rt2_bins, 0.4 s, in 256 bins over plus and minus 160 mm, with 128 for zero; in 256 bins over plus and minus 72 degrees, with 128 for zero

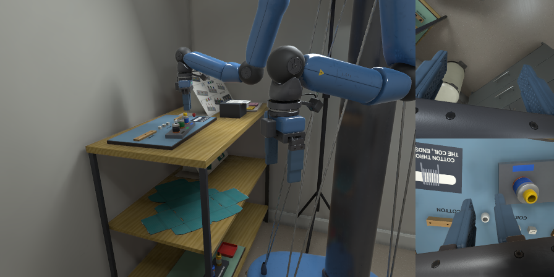R 376 -510 955, 0 0 -100, 32 95 0, 28. L 288 216 939, 0 0 -100, 0 100 0, 94. Base. Camera 578 749 1200, -21 -93 -30, -97 24 -5

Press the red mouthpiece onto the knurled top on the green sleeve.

0 102 63 112 127 128 187 180 128 128 128 128 128 128 0 128 128 128
